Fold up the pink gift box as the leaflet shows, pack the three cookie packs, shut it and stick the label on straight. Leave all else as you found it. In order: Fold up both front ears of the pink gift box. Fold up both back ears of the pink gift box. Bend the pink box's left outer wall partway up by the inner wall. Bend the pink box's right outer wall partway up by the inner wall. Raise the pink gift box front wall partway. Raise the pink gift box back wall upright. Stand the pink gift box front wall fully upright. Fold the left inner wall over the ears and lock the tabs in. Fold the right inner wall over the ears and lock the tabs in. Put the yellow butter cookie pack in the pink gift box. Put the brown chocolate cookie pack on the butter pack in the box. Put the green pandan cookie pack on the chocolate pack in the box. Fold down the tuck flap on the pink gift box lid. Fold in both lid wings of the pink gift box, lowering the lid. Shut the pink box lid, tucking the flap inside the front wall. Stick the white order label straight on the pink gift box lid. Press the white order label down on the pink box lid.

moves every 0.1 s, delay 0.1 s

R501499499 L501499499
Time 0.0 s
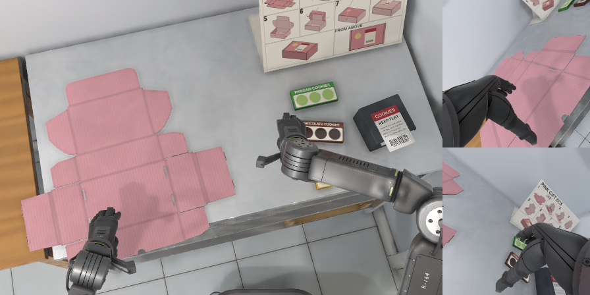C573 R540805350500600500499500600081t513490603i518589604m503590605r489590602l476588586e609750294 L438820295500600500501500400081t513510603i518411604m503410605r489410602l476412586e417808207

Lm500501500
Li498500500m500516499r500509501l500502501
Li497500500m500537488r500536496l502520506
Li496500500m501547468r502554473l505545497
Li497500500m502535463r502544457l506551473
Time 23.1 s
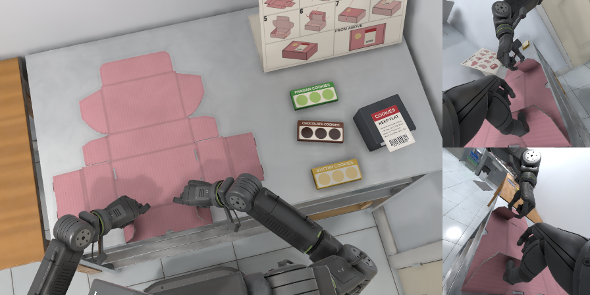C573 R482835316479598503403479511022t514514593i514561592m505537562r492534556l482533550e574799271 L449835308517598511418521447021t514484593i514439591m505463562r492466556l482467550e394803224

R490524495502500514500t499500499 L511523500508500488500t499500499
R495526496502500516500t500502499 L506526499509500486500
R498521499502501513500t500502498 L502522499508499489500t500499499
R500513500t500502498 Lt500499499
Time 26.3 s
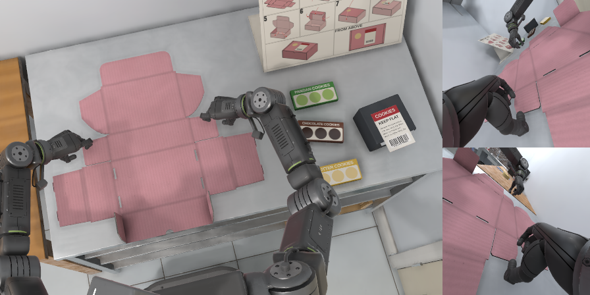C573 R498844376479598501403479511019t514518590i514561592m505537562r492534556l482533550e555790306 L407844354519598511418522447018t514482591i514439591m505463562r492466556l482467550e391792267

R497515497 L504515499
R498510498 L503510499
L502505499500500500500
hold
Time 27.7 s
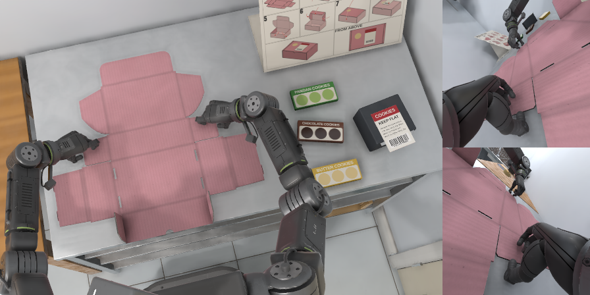C573 R495849375479598502403479512019t514517590i514561592m505537562r492534556l482533550e550791307 L410849355518598511418521446019t514482591i514439591m505463562r492466556l482467550e394792270

R495498498
R496498498t501502500 L505498500t500499499
R496496499 L504496500t501498499
R496493499t503503500 L504493500t501497498
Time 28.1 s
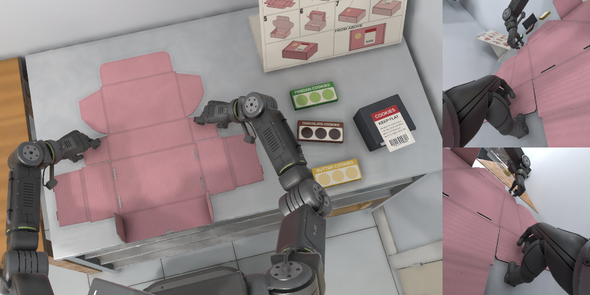C573 R494849375480598502403480512021t512515591i514561592m505537562r492534556l482533550e550791307 L411849356517598511418521446021t513485592i514439591m505463562r492466556l482467550e395793270

R496490498t503504499 L504490500t502496498
R496488498t503505498 L505488499
R495487497t503507498 L506487499t502495498
R494486497t504507497 L507487500t503494497
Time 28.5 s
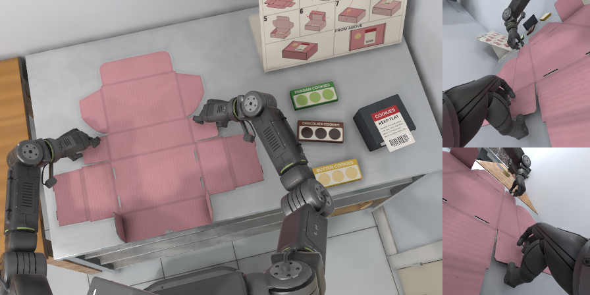C573 R494846375480598502403480512023t512514592i514561592m505537562r492534556l482533550e551791306 L412846356517598511418521446022t512485591i514439591m505463562r492466556l482467550e394793269

R492486497t504508497 L509487501500500500500
R490486497 L510486501t504493497
R488486497t505509497 L513486501
R486486496 L514487502t504493498
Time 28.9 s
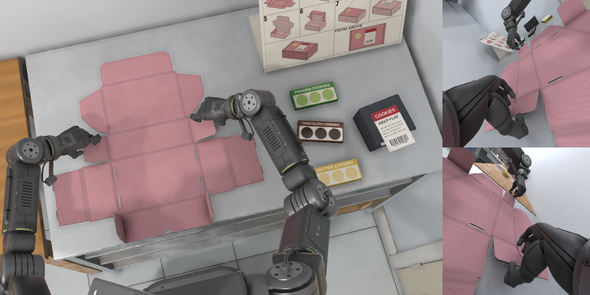C573 R492841374480598503403480512022t512515590i514561592m505537562r492534556l482533550e553791306 L413841356517598511418520446020t512484589i514439591m505463562r492466556l482467550e393792268

R484487496t505509498 L516488503
R483489495t504508498 L517490503t504494499
R481491495t504507500 L519491503
R480492494 L520492503t503497501
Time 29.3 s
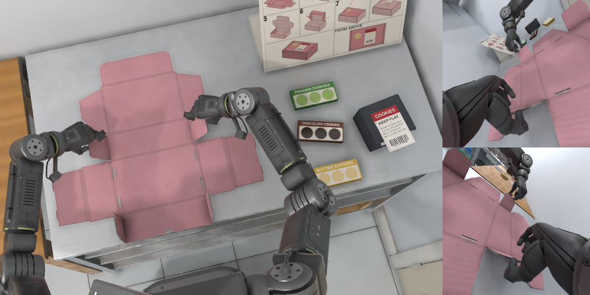C573 R488836374480598503403480512017t514519588i514561592m505537562r492534556l482533550e553790307 L417836357517598511418520446016t514480587i514439591m505463562r492466556l482467550e393792269

R479493494t502502502 L522493504t502499502
R478495494t501499503 L523494504t502501503
R477497493t500496504 L524496504t501503504
R476499493t500495504 L525499504t500504505
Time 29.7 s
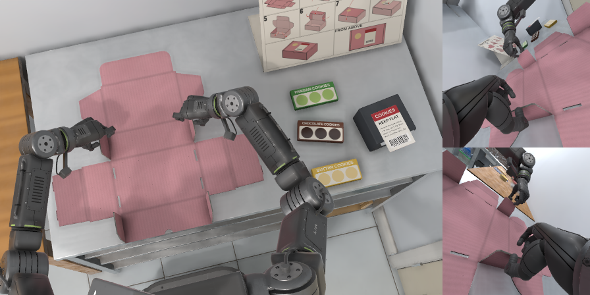C573 R480833372480598502403480512011t516525587i514561592m505537562r492534556l482533550e551790307 L425833359517598511418520446013t516477587i514439591m505463562r492466556l482467550e395792270

R476502493t499493504 L525502504t499505505
R477505494t499492504 L525505504t499506505
R477508494t499492504 L523509504t499508504
R479512494500500501500t499492503 L522513504501500499500t498508503
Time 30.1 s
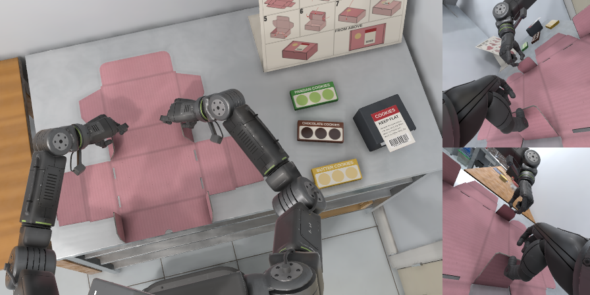C573 R472833370480598502403480512017t515520591i514561592m505537562r492534556l482533550e546791308 L433833361517598511418520446015t515479591i514439591m505463562r492466556l482467550e398793272

R481516495501500506500t499496501 L519516503504500495500t498505501
R487520495502500512500t499498500 L514520501507500490500
R492524496502500516500t499500499 L509524500509500487500t499501499
R497525497502500516500t499501499 L505525499509500487500t500499499
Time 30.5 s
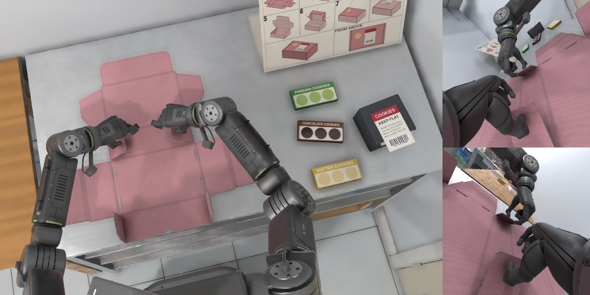C573 R466839368471596503405471511022t514514592i514561592m505537562r492534556l482533550e541794306 L440839362524596515420529448022t513486593i514439591m505463562r492466556l482467550e403795272

R499518498502500511500t499502499 L502518499506500491500
R499510499 L500510499t500498499
Rt500501499
Rt500501499 Lt500498499
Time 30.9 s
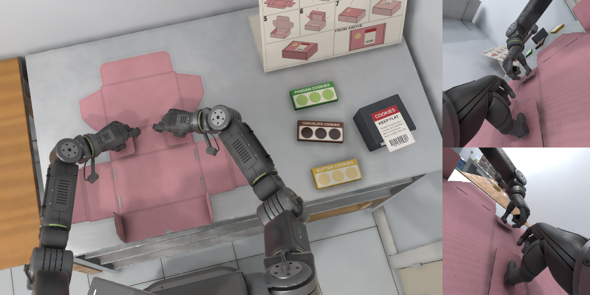C573 R465845368460591504409460511020t513516591i514561592m505537562r492534556l482533550e538797303 L441845363534592522423540450020t513484591i514439591m505463562r492466556l482467550e407798272

Rt500501499
Rt500501500
Lt501499499
Rt501501500
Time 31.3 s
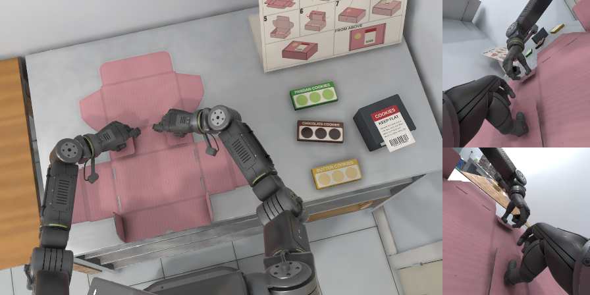C573 R465845368460591505409460511019t513517590i514561592m505537562r492534556l482533550e538797303 L441845363534592522423540450019t513483591i514439591m505463562r492466556l482467550e408798272

R500499498
hold
hold
hold
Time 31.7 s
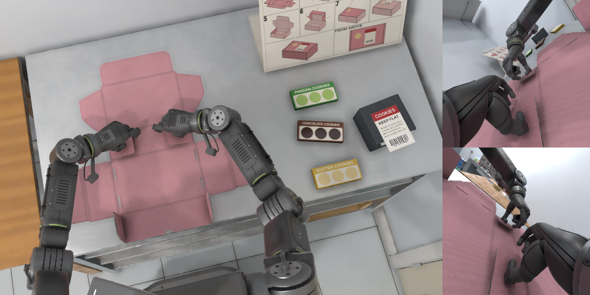C573 R465845368460591505409460511019t514518590i514561592m505537562r492534556l482533550e538797303 L441845363534592522423540450018t514482590i514439591m505463562r492466556l482467550e407798272

R503486500500500499500 L499486498500499501500
R506472502500500497500 L495472498499499503500t500501501
R515461508499500494500 L485460499497500505500
R524459513499500491500t500500501 L474459500496500507500
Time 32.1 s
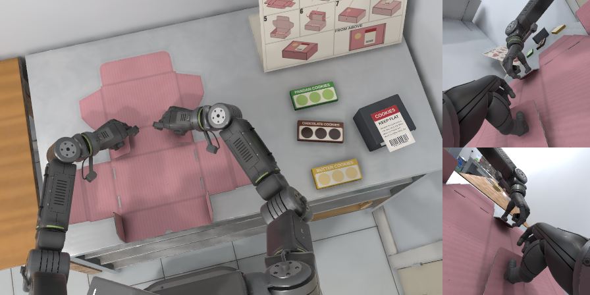C573 R466839369462592505408462511019t514518590i514561592m505537562r492534556l482533550e540796303 L439839362531593521423538449019t514482590i514439591m505463562r492466556l482467550e406798270

R537466511499500492500 L463466494496500507500
R547475505499500493500 L456476485496500505500
R554482499499500495500 L452482477497500504500
R556486496499500496500 L451485472497500503500
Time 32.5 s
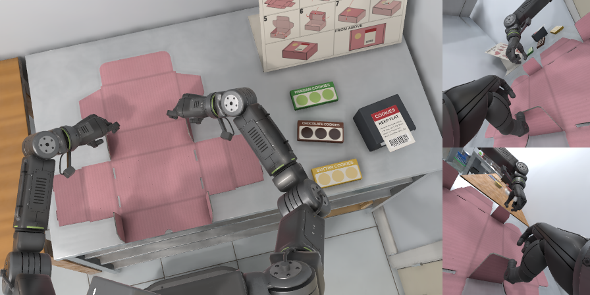C573 R479829372471596504405471511019t514518591i514561592m505537562r492534556l482533550e549792306 L426829360524596517420530447019t514483591i514439591m505463562r492466556l482467550e396794269

R555494490499500496500e539491489 L455494467498500504500
R553503484499500495500 L458503463497500504500
R552510479499500495500 L461510459497501504500
R552512477499500495500 L462512457497501504500e473491464
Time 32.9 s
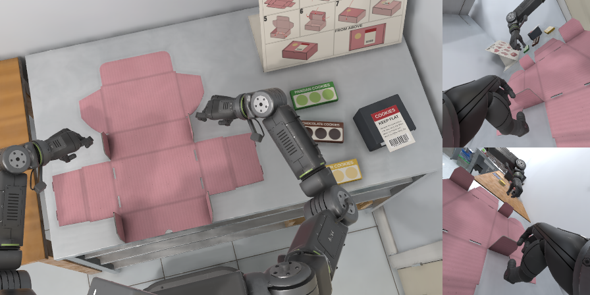C573 R499827369476597503404476512019t514518591i514561592m505537562r492534556l482533550e564789302 L410827348520597514419524446019t514483591i514439591m505463562r492466556l482467550e386792259

R552512477499500495500 L463512457497500504500e471486464
R551513478 L464514458497500503500e474486465
R543519480 L470519463
R533525481 L478525469500500500500
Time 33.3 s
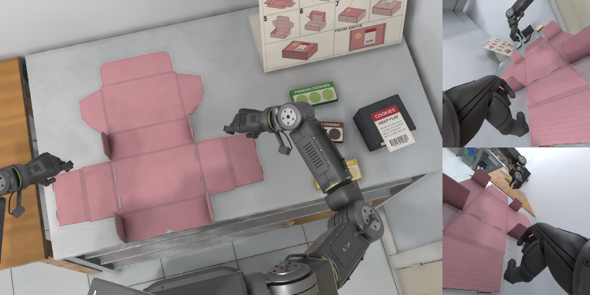C573 R517832361481598502403481512019t514518591i514561592m505537562r492534556l482533550e576787294 L397832333516598511418519446019t514483591i514439591m505463562r492466556l482467550e377789246

R526530482500500501500 L485529473501500499500
R522530483500500502500 L488530475501500498500
R514526488 L492526483
R505521493 L498521491
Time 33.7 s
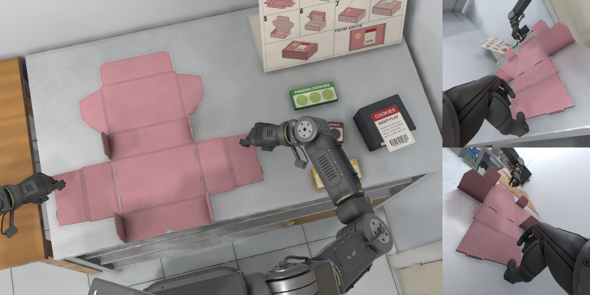C573 R526842356479598502403479512019t514518591i514561592m505537562r492534556l482533550e580788287 L392842324517598512418521446019t514483591i514439591m505463562r492466556l482467550e375789238

R500518497 L501518498
R498516498 L503516500
R498510499 L502510500
hold
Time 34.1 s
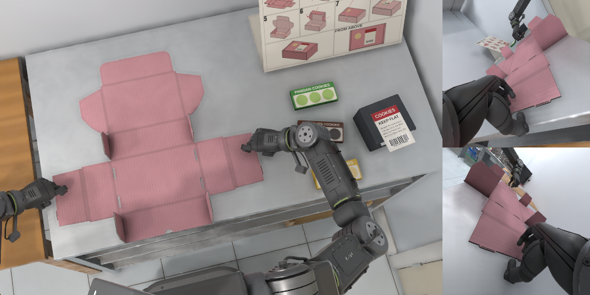C573 R526848355479598502403479512019t514518591i514561592m505537562r492534556l482533550e579790285 L392848323518598512419521446019t514483591i514439591m505463562r492466556l482467550e378792238

hold
hold
hold
R498500499 L503500500
R495500498 L505500501
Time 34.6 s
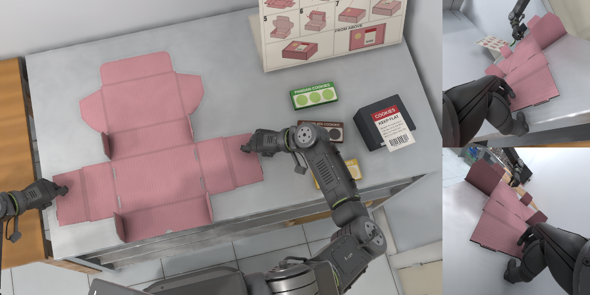C573 R526849355479598502403479512019t514518591i514561592m505537562r492534556l482533550e578791286 L392849323518598512419521446019t514483591i514439591m505463562r492466556l482467550e378792238

R493500497501499500500 L507500502
R493500497 L507500502500501500500
R493500498 L507500502
R494500498 L506500501
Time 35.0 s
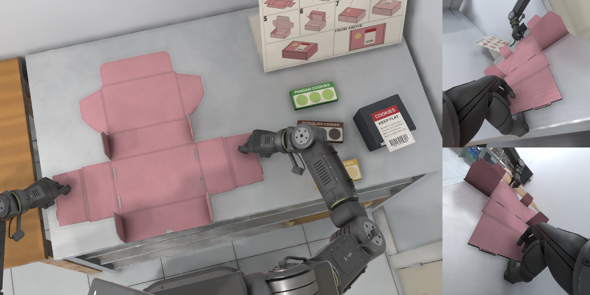C573 R524849354479598503403479511019t514518591i514561592m505537562r492534556l482533550e578791285 L394849324518598511418521446019t514483591i514439591m505463562r492466556l482467550e379792238

R495498498 L505498500
R496497498t500501499 L504496500t500498499
R496494498 L504493500
R496490498t501503498 L504490500
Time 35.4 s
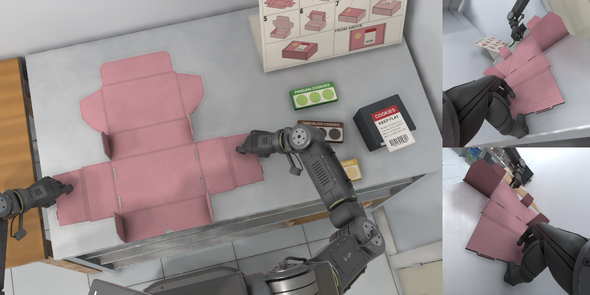C573 R523849354480598503403479511021t513515592i514561592m505537562r492534556l482533550e577791285 L395849324517598511418521447021t513485592i514439591m505463562r492466556l482467550e379793239

R496487498t502504498 L505487500t502496498
R495485497t503505497 L506485500
R493483497t503506497 L508483501t503494497
R490482497 L510482501
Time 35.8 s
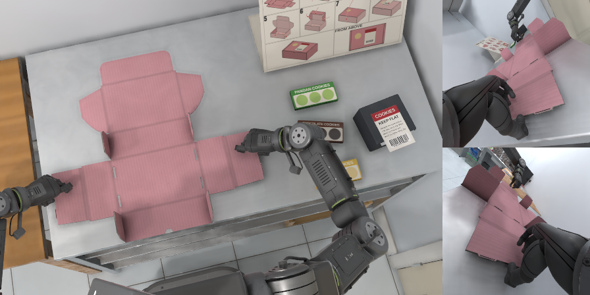C573 R522845354480598503403479511022t512514592i514561592m505537562r492534556l482533550e579790285 L396845324517598511418521447022t512486592i514439591m505463562r492466556l482467550e378791238

R488482496t504507497 L512482501t504493497
R486483496 L514484502
R489489496t504508498 L511489501t504493498
R493497497t504507498 L507497500t504493498
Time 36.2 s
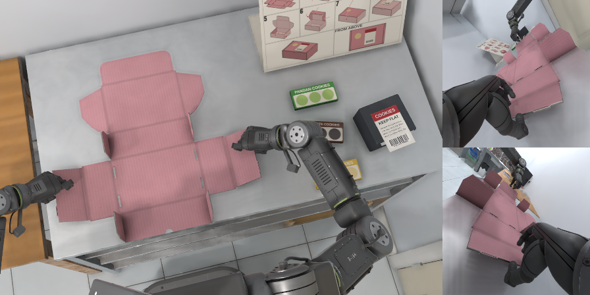C573 R520838353480598503403480511021t512516589i514561592m505537562r492534556l482533550e581788285 L398838325517598511418521447021t512484589i514439591m505463562r492466556l482467550e376790237

R502508499 L498507499t504493499
R509516501t504506500 L491516497t504494500
R514522502 L487522496
R515522502t504504501 L485523495t503496501
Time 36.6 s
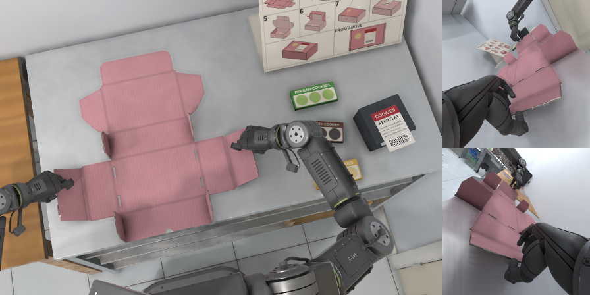C573 R520839353480598503403479511017t513519588i514561592m505537562r492534556l482533550e580788285 L398838325517598511418521447018t514481588i514439591m505463562r492466556l482467550e376790237

R515518502 L485518495t503496501
R515512502t503503501 L486512495t502497501
R511506501t500499501 L489506496t500501501
R506502500t497496501 Lt498504501
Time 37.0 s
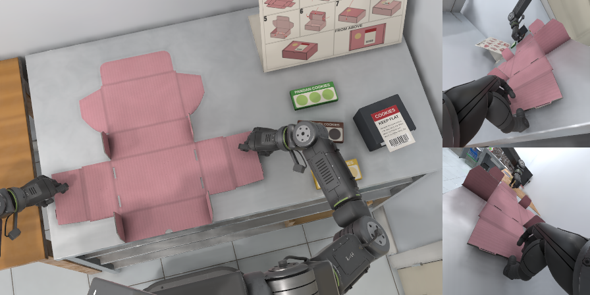C573 R525845354479598503403479511014t517522589i514561592m505537562r492534556l482533550e579790285 L393845323518598511418521447014t516478590i514439591m505463562r492466556l482467550e377791238

Rt497496501
Lt498503500
Rt499498500
R500497499 L501500499
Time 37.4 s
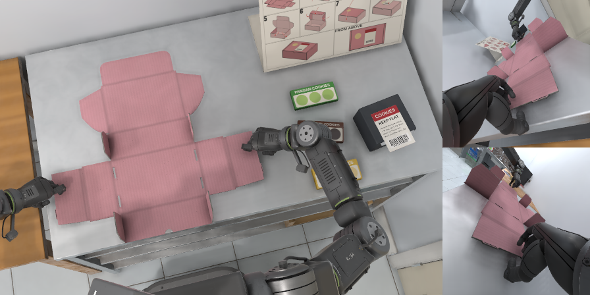C573 R527846355479598503403479511018t514519591i514561592m505537562r492534556l482533550e579790285 L391846323518598511418521447018t515482590i514439591m505463562r492466556l482467550e377791238

R496483498 L501503499
R489469497500501499500 L502505500
R472472493500501498500 L502507501
R456485489499500497500 L503507501
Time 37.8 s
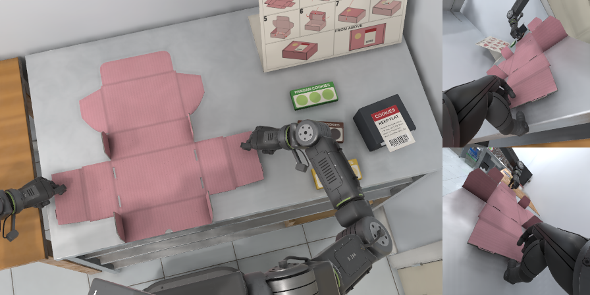C573 R525841354480598503403479512019t514518590i514561592m505537562r492534556l482533550e581788285 L391847323518598511418521447019t514482590i514439591m505463562r492466556l482467550e378791238

R443497486499500496500 L502506500
R439500486499500495500
R438501486500500495500 L500500499501500501500
R438501486500500496500
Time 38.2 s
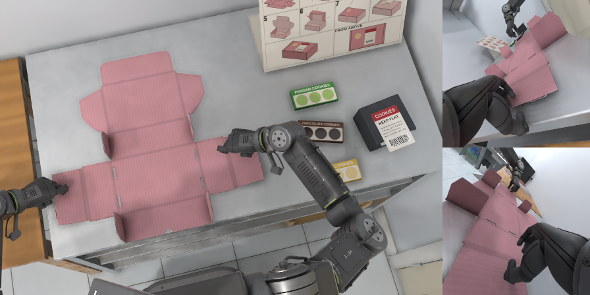C573 R508838350485599502402485512019t514517590i514561592m505537562r492534556l482533550e577790287 L392849324518598511418521447018t514482590i514439591m505463562r492466556l482467550e379792239

R438501485500500496500
R438501485500500496500 L501500499
R438501485500500495500
R441502486499500495500
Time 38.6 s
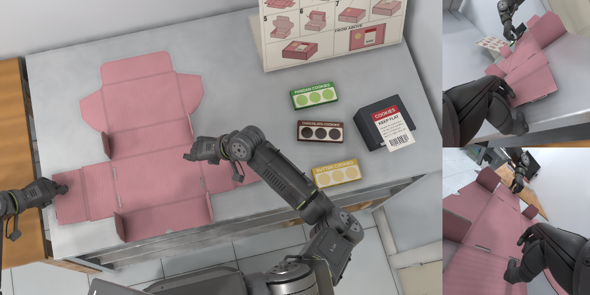C573 R487839345491600501401491512019t514517590i514561592m505537562r492534556l482533550e566796291 L392849324517598512418521447018t514482590i514439591m505463562r492466556l482467550e378792239

R455507490499500495500
R471513493500500496500
R483518495500500496500
R487519496500500497500
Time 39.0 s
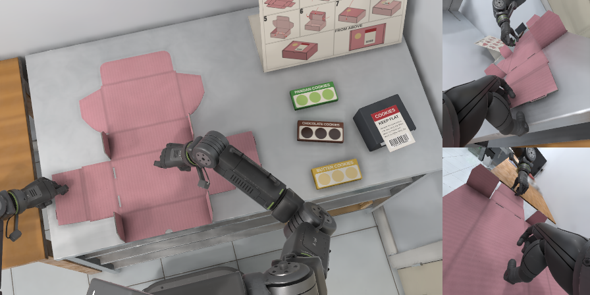C573 R470841342497600500401497512019t514517590i514561592m505537562r492534556l482533550e552799295 L392849324517598512418521447019t514482590i514439591m505463562r492466556l482467550e379792239

R492517497
R496515498500500499500
R500513499
R501512499
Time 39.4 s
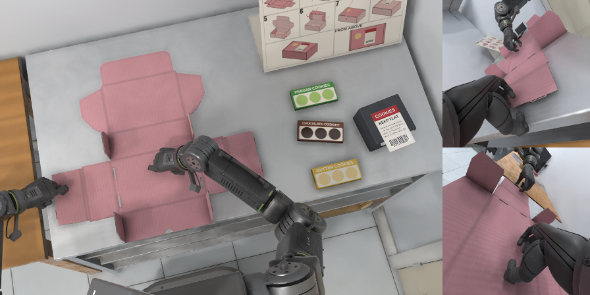C573 R466848341500600500401500512019t514517590i514561592m505537562r492534556l482533550e548801295 L392849324517598512418521447019t514482590i514439591m505463562r492466556l482467550e379792239

R501508499
R502505499
hold
Rt500500501
